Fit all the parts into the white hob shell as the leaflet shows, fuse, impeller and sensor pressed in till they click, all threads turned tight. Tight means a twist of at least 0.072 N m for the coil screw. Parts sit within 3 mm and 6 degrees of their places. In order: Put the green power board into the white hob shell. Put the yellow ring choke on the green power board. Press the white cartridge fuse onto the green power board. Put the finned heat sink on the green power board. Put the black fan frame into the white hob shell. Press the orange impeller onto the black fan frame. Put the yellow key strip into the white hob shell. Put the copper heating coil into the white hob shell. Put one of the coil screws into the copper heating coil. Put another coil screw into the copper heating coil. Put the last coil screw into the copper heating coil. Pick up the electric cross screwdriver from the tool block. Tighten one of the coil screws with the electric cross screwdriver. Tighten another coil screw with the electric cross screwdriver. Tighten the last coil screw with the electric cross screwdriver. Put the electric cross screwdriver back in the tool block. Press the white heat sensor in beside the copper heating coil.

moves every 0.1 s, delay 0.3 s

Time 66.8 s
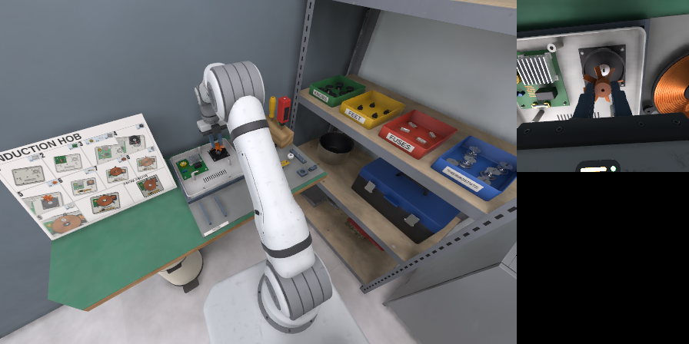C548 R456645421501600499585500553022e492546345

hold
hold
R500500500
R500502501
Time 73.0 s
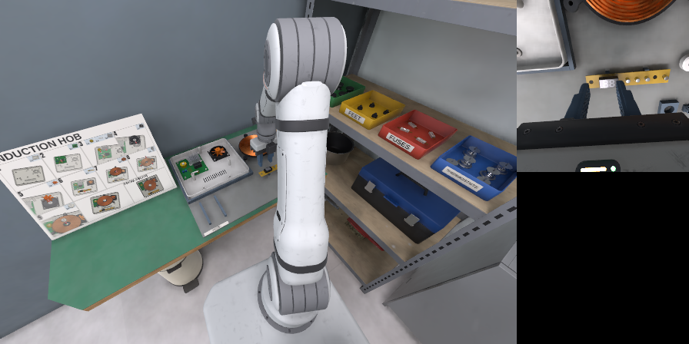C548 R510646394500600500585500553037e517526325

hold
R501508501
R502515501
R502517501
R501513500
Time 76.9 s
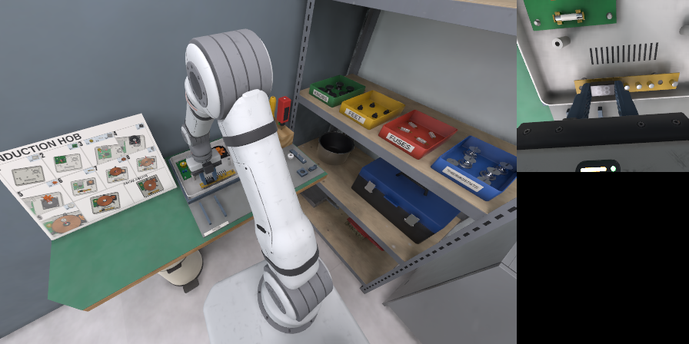C548 R454652375500600500585500553033e493529321

hold
hold
R500501501
R500503501
R500505500
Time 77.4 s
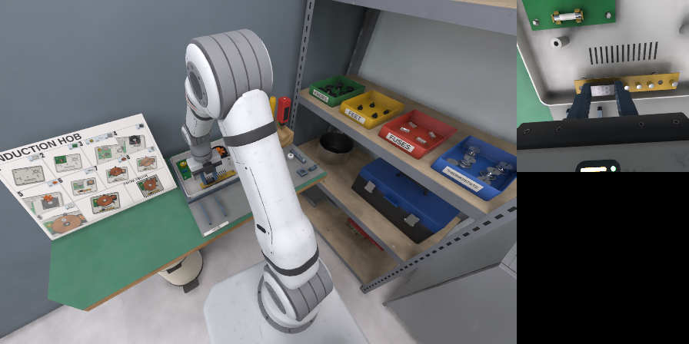C548 R454652376500600500585500553033e493529321

R500506500
R500506500
R500506500
R501505500
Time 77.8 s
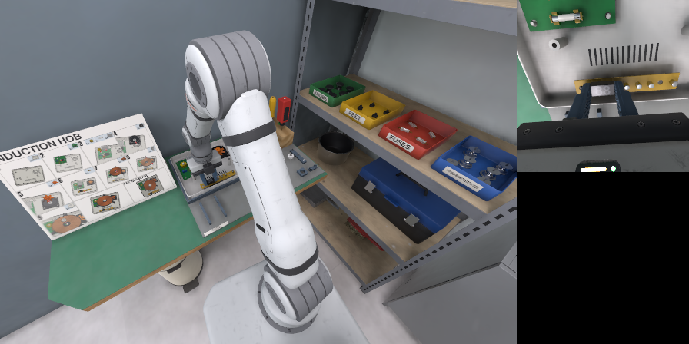C548 R454654376500600499585500553033e492529322

R500505500
R500503500
hold
hold
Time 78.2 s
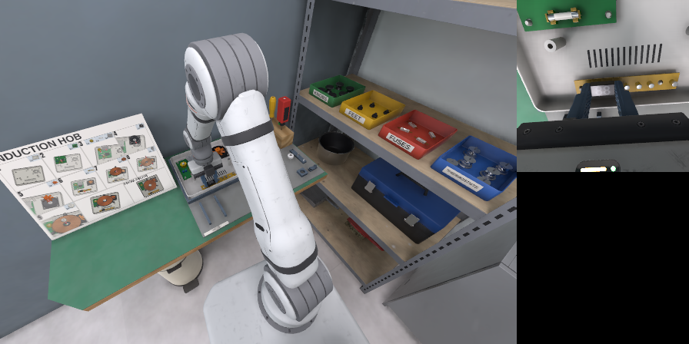C548 R454656376500600499585500553033e491530323

R500501500500500500510
R500501500500500500505
hold
R500500500
R500496500
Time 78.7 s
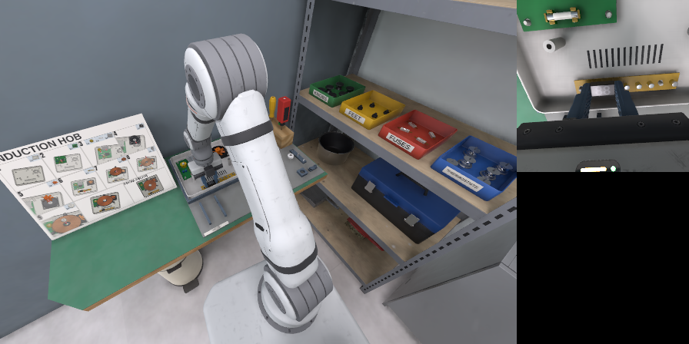C548 R454657376500600500585500553036e491530323

R500491500
R500486500
R500482500
R500484500
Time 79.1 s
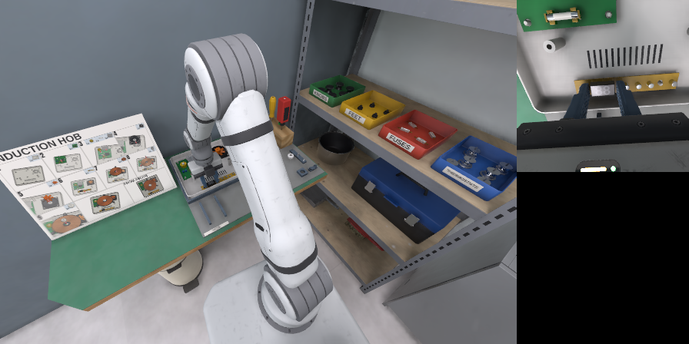C548 R454656376500600499585500553038e491530323

R500492500
hold
R500500500
hold
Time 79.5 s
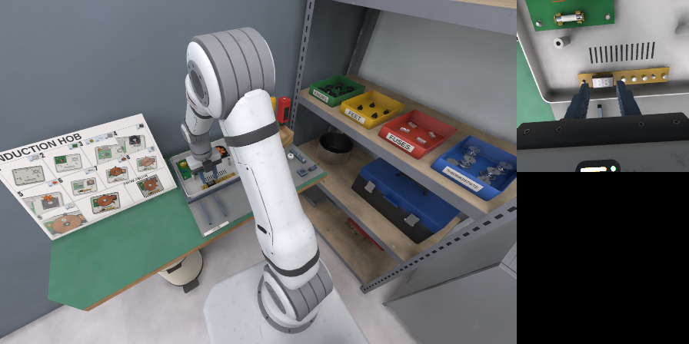C548 R454650376500600500585500553038e493528320

R502496504
R504489511
R509486523502501499500
R514489536504502498500
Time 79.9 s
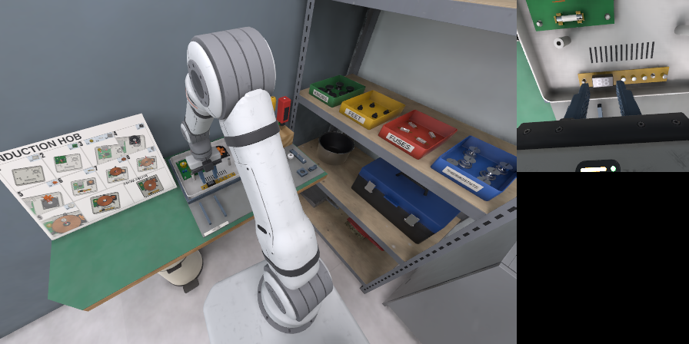C548 R454650376500600499585500553038e494528320

R518495545505502498491
R519498550505502498500
R520499552506502497500
R520500552506502497500
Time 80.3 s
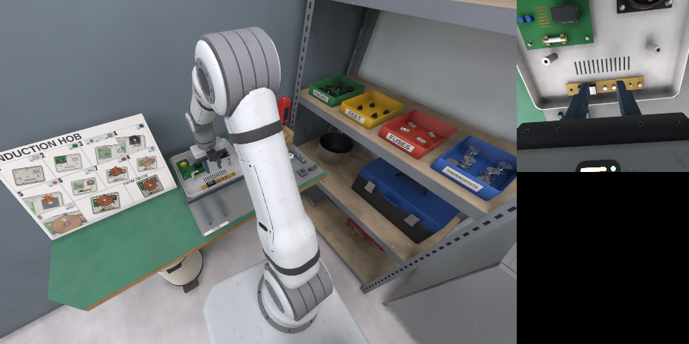C548 R459645387502600503586497551038e496528322

R520500552506502497500
R520500552506502497500
R520499552506503497500
R520499552506503497500
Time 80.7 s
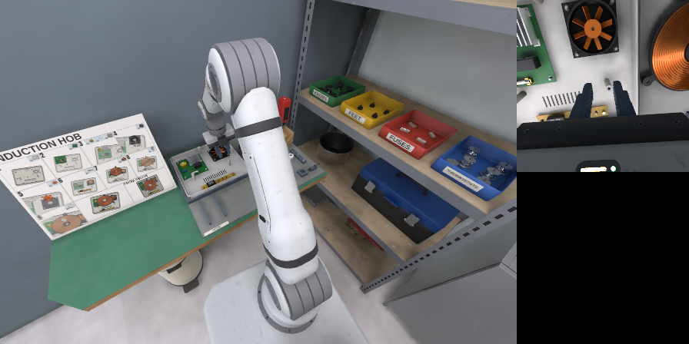C548 R467645409505599510587490548029e497533331

R520500552506502497500
R520500552506502497500
R520501551506503498500
R519503547506503498500
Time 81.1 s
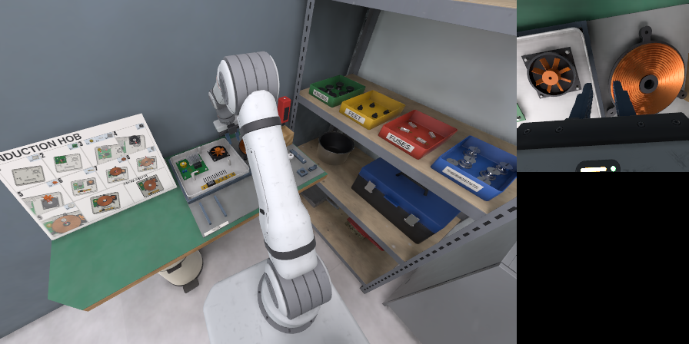C548 R476644431510598518588483544029e498541342

R514509536505502498500
R506515519
R502515506
R500508501
